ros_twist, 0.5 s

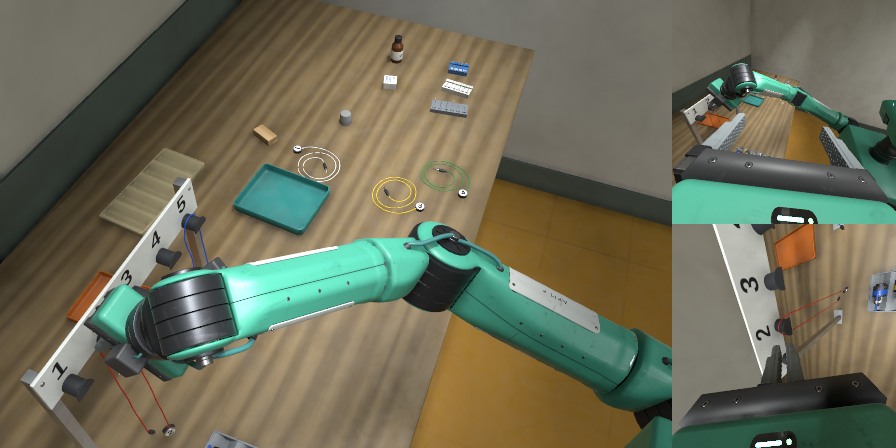R 777 35 410, 66 2 -75, -75 -1 -66, 8. L 468 239 624, 15 -94 -31, -99 -16 2, 110. Base. Camera 399 269 1079, 23 -59 -77, -92 -38 1

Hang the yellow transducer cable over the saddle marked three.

right_twist: {linear: {x: -0.127, y: -0.130, z: -0.013}, angular: {x: 0.04, y: 0.07, z: -0.14}}
right_gripper: {position: 0.009}
left_twist: {linear: {x: -0.001, y: 0.000, z: 0.000}, angular: {x: 0.00, y: 0.00, z: 0.00}}
left_gripper: {position: 0.110}
cmd_vel: {linear: {x: 0.000, y: 0.000}, angular: {z: 0.000}}
